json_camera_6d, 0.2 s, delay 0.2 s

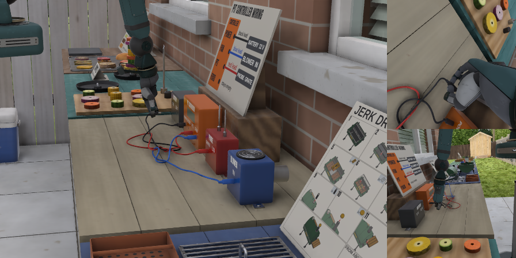R -127 -40 1894, 28 93 -25, -4 27 96, 0, tips 17 35 105, 19 56 107, 7 45 62. Base. Camera 514, 1 -96 -26
{"arm": {"position": [-0.127, -0.040, 1.894], "rotation": [-0.960, 0.256, -0.111, -0.039, 0.272, 0.961], "gripper": 0.000, "thumb": [0.017, 0.035, 0.105], "index": [0.019, 0.056, 0.107], "middle": [0.007, 0.045, 0.062]}, "base": [0.000, 0.000, 0.000]}

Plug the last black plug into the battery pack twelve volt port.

{"arm": {"position": [-0.104, -0.041, 1.953], "rotation": [-0.932, 0.244, -0.269, -0.186, 0.317, 0.930], "gripper": 0.000, "thumb": [0.020, 0.054, 0.095], "index": [0.023, 0.038, 0.095], "middle": [0.007, 0.045, 0.063]}, "base": [0.000, 0.000, 0.000]}
